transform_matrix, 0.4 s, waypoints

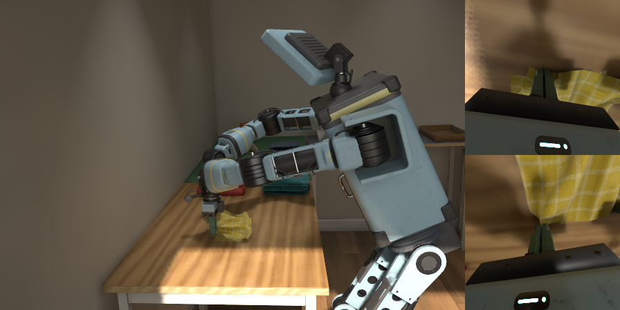R 567 -234 821, 1 0 -100, -9 100 0, 2. L 556 -68 793, 0 0 -100, -9 -100 0, 2. Base. Camera 263 1467 1430, 13 -97 -22, -99 -12 -6
right matrix: -0.995 -0.094 0.014 0.567 -0.094 0.996 0.003 -0.234 -0.014 0.002 -1.000 0.821; gripper: 0.002
left matrix: 0.996 -0.087 0.004 0.556 -0.087 -0.996 0.001 -0.068 0.004 -0.002 -1.000 0.793; gripper: 0.002
base: 0.000 0.000 0.000

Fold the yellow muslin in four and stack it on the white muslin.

right matrix: -0.996 -0.093 0.014 0.567 -0.093 0.996 0.003 -0.234 -0.014 0.002 -1.000 0.821; gripper: 0.001
left matrix: 0.996 -0.089 0.003 0.555 -0.089 -0.996 0.003 -0.067 0.003 -0.003 -1.000 0.795
